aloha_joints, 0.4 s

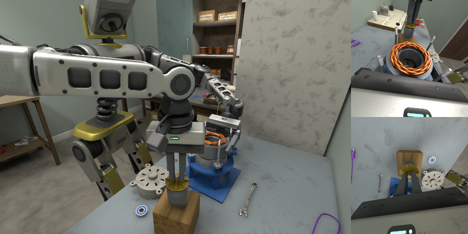R joints 102 54 -107 99 -84 82 114, 459 -269 159, 0 0 -100, -94 -33 0, 11. L joints 72 21 -94 65 -22 52 -97, 485 -68 128, -19 -93 -32, -98 20 0, 102. Torso joints 418. Base. Camera 592 -540 426, -41 83 -39, 90 43 -2
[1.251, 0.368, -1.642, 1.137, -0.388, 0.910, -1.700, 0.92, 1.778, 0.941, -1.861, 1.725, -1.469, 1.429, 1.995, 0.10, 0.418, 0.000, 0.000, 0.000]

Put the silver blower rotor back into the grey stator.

[1.246, 0.377, -1.633, 1.165, -0.387, 0.881, -1.704, 0.83, 1.778, 0.943, -1.861, 1.726, -1.469, 1.429, 1.994, 0.00, 0.419, 0.000, 0.000, 0.000]
